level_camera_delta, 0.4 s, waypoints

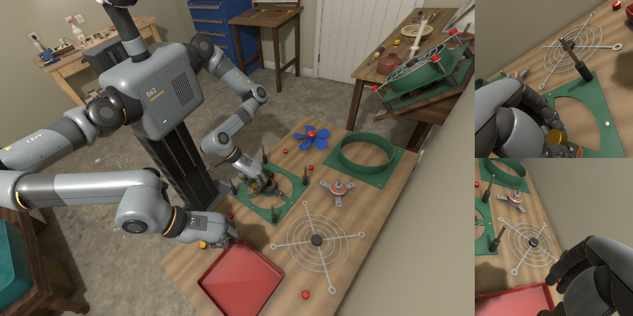R -152 522 226, 0 100 -1, 100 0 2, 31, tips 17 23 123, 26 70 124, 6 71 124, -13 40 67. L -73 667 479, 1 100 0, -91 1 41, 16, tips 17 -31 123, 25 -64 125, 6 -64 124, -14 -43 56. Base. Camera 731, -15 72 68, 98 20 0

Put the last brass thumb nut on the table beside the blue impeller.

R519515540500465500535t500482500i501518500m500518500r500500500 L514466512500509500485t504471488i499516494m500513494r500500500 B500500500
